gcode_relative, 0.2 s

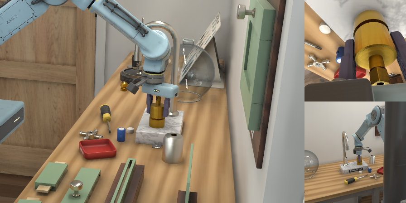R 652 26 928, 0 0 -100, 94 -35 0, 44. Base. Camera 791 -1356 1415, -9 94 -32, 99 12 6

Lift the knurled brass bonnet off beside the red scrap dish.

G91 G1 X-1.2 Y-8.6 Z1.1 A0.1 B-0.2 C23.1 S34.3
